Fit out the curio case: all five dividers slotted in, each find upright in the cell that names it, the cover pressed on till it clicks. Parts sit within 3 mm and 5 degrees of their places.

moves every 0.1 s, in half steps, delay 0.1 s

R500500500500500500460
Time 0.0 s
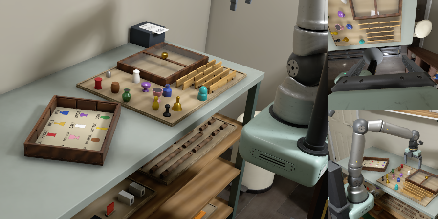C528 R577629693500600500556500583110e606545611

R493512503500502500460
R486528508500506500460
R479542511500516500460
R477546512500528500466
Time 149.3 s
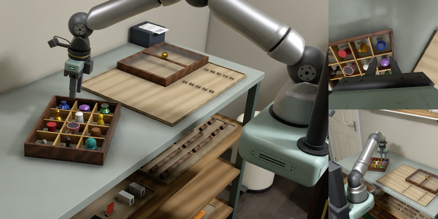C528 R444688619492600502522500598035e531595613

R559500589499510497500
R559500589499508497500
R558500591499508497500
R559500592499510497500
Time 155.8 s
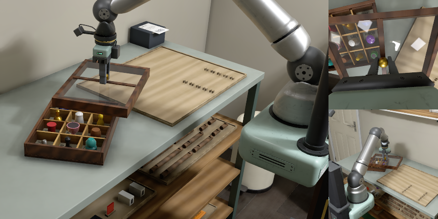C528 R463678622501600500517499599025e545579620

R453498404500488500500
R453500407500490500500e465532461
R460502415500492500500e466534463
R466506428
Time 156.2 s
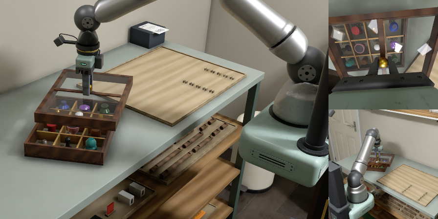C528 R453678601501600500509500600025e537585610

R472512441499498502500
R483516462
R491518483
R496512495
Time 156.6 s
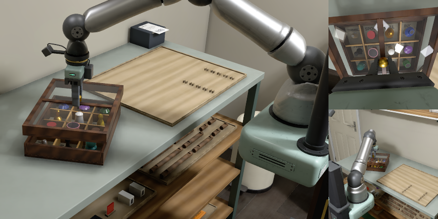C528 R448682590501600500507500600025e531591604

R500504500
hold
hold
hold
R500498500
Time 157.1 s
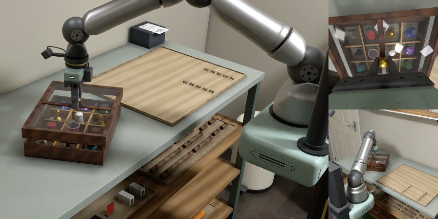C528 R448683590501600500507500600025e531592603

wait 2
R499512497502500501500
R499524497502502501500
R499524497
R501516498
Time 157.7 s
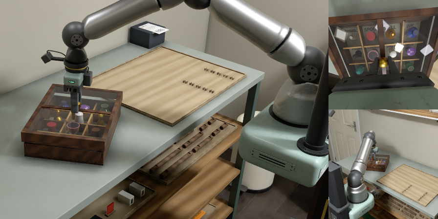C528 R447687589500600501508499600025e530594603

R501514498
R500514500
hold
hold
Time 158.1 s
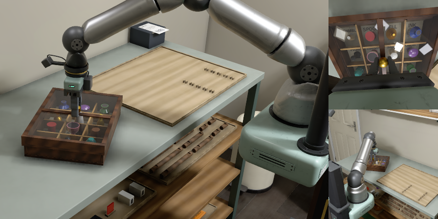C528 R447690589500600501508499600025e529595603

R500508500
R500514500
R500518500
R500524500
R500528500
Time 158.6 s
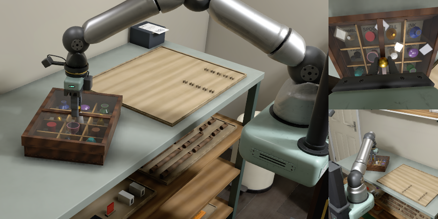C528 R447690589500600501508499600025e529595603

R500530500
R500528500
R500528500
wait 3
R500520500
R500514500
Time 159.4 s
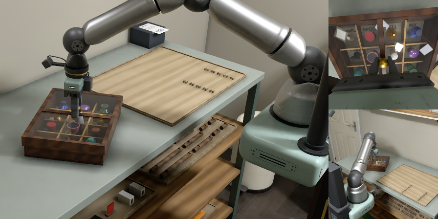C528 R447691589499600500508500600025e529596603

R500506500
R500500500
R500498500
R500496500
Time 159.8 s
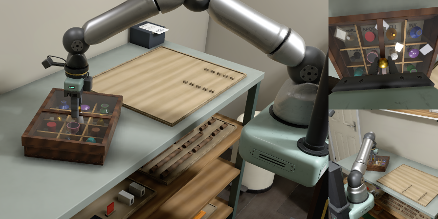C528 R447691589500600500508500600025e529595603

R500494500
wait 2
R500496500502500501519
hold
R501498498501500498500
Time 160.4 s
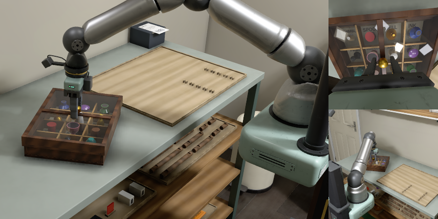C528 R447690589499600501508499600044e529595603

hold
R500490500
R502468501
R500448500
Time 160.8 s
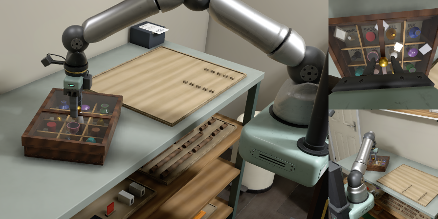C528 R447688589500600501508499600044e529595602

R500434500
R500436500
R502454501
R500476500
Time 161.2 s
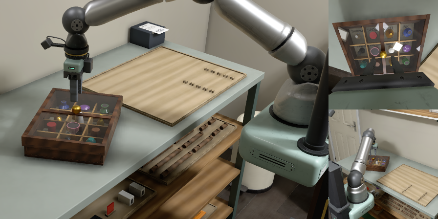C528 R447674589500600501508499600044e532589602

hold
R500498500
R500500500
hold
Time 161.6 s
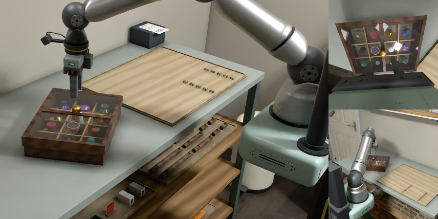C528 R447672589500600501508499600044e533588602

hold
hold
hold
hold
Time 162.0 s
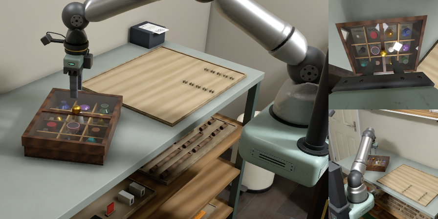C528 R447672589500600501508499600044e533588602

hold
hold
hold
hold
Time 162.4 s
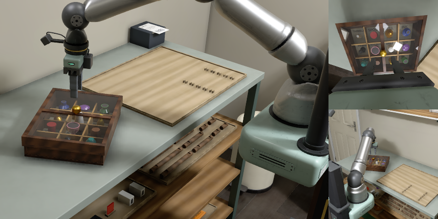C528 R447673589500600501508499600044e533588602

done
